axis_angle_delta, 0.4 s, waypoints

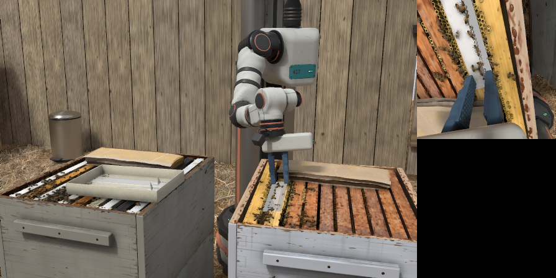R 479 -355 608, 21 -2 -98, -64 -76 -12, 22. Camera 1416 -1017 987, -87 43 -23, 45 90 0

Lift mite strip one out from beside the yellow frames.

position: 0.1 0.2 -0.1
